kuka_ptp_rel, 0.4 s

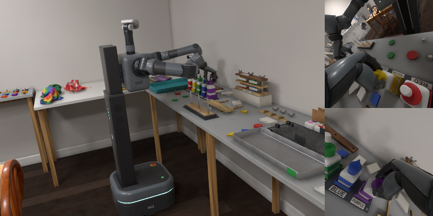R joints 63 60 -64 116 46 -75 73, 607 -112 132, 0 0 -100, 100 0 0, 28, tips 17 25 123, 26 69 124, 6 69 124, -13 41 58. L joints 71 43 -50 65 113 -100 -87, 611 151 131, 1 -1 -100, 58 81 0, 28, tips 17 -23 123, 25 -68 124, 6 -68 125, -13 -41 58. Torso joints 589. Base. Camera -482 -2172 669, 30 91 -29, 93 -34 -10

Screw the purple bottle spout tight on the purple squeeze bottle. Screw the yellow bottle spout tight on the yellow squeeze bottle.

R: PTP_REL {A1 0.22, A2 -1.27, A3 -0.12, A4 -0.52, A5 -1.04, A6 -3.26, A7 4.03}
R: GRIP(13.0)
L: PTP_REL {A1 0.99, A2 -1.96, A3 -0.01, A4 -2.87, A5 -0.68, A6 -2.98, A7 -4.72}
L: GRIP(13.2)
L: SET_thumb({thumb_x -1.0, thumb_y 0.3, thumb_z 0.7})
L: SET_ring({ring_x -0.1, ring_y -0.8, ring_z -1.6})
